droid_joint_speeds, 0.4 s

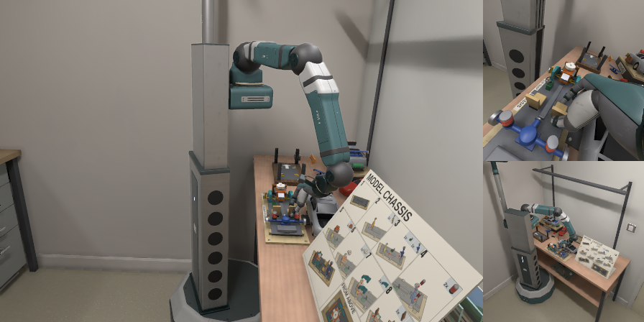R joints 79 83 70 71 -142, 103 -377 40, -41 15 -90, 30 95 3, 18, tips 15 23 124, 15 68 125, 7 45 63. Torso joints 835. Base. Camera -375 -1255 539, 30 90 -32, 95 -31 3

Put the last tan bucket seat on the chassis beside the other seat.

[0.00, 0.00, 0.00, 0.00, 0.00, 0.71, 0.000, -0.055, 0.009, -0.005, 0.058, 0.008, 0.000, -0.001, 0.004, 0.000, 0.000, 0.000, 0.000]
